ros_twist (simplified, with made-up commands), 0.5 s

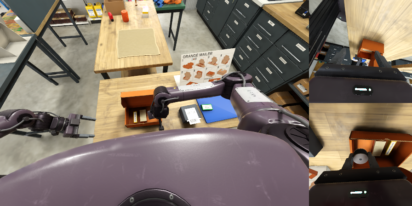R 351 -55 123, 27 3 -96, -11 99 0, 43. L 311 321 172, -3 -67 -74, 99 9 -12, 90. Base. Head -9 63. Camera 117 -7 763, 45 -7 -89, -15 -99 0

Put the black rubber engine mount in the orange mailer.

right_twist: {linear: {x: -0.002, y: 0.037, z: -0.166}, angular: {x: -0.01, y: -0.01, z: -0.29}}
right_gripper: {position: 0.031}
left_twist: {linear: {x: 0.000, y: -0.001, z: 0.000}, angular: {x: 0.00, y: 0.00, z: 0.00}}
left_gripper: {position: 0.090}
cmd_vel: {linear: {x: 0.000, y: 0.000}, angular: {z: 0.000}}
head: {pan: 0.00, tilt: 0.00}
